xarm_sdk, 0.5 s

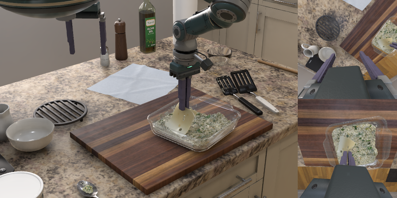R 211 -292 121, 0 1 -100, 65 -76 -1, 3. L 241 -13 276, 0 0 -100, 0 -100 0, 80. Camera -977 -321 733, 89 10 -45, 10 -99 -2
right.set_servo_cartesian([210.7, -291.5, 120.6, -179.4, -0.2, 40.8])
right.set_gripper_position(35)
left.set_servo_cartesian([241.0, -13.1, 275.8, -180.0, 0.0, 0.0])
left.set_gripper_position(850)

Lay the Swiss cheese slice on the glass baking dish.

right.set_servo_cartesian([248.0, -332.4, 86.0, -180.0, -0.1, 41.9])
right.set_gripper_position(61)
left.set_servo_cartesian([241.0, -13.1, 275.7, -180.0, 0.0, 0.0])
